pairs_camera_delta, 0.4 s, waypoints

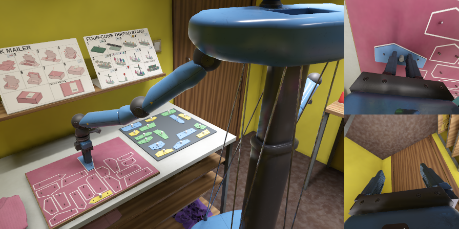R 739 -84 1582, -15 48 86, -95 16 -26, 94. L -436 230 1317, 2 88 47, 63 35 -69, 26. Base. Camera 846, -2 -89 -46

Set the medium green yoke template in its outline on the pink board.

R: position x=+0 y=+0 z=+0 | L: position x=+27 y=-34 z=+6 | base forward=+0 left=+0 turn_left=+0.0
